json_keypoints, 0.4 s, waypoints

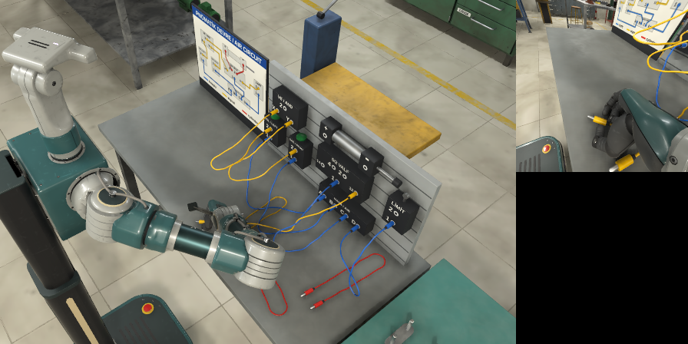R 356 -28 -1, -33 29 -90, 69 73 -2, 10, tips 17 29 106, 17 66 108, 6 43 74, -10 40 66, -21 39 60. Base. Camera -76 -871 1277, 41 53 -74, 79 -61 0
{"arm": {"points": [395.9, -62.7, 107.1, 346.0, -38.9, -0.5, 366.8, -16.8, -1.0], "thumb": [17.3, 29.1, 106.1], "index": [17.4, 65.5, 107.8], "middle": [6.5, 43.5, 74.4], "ring": [-9.7, 39.9, 66.1], "little": [-21.5, 39.5, 59.7]}, "base": [0.0, 0.0, 0.000]}

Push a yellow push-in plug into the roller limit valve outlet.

{"arm": {"points": [395.4, -62.7, 100.9, 345.5, -38.9, -6.7, 366.4, -16.8, -7.2], "thumb": [17.3, 29.0, 106.1], "index": [17.2, 65.3, 107.7], "middle": [5.7, 43.7, 74.7], "ring": [-9.8, 39.8, 66.0], "little": [-20.9, 39.6, 59.0]}, "base": [0.1, 0.0, 0.000]}
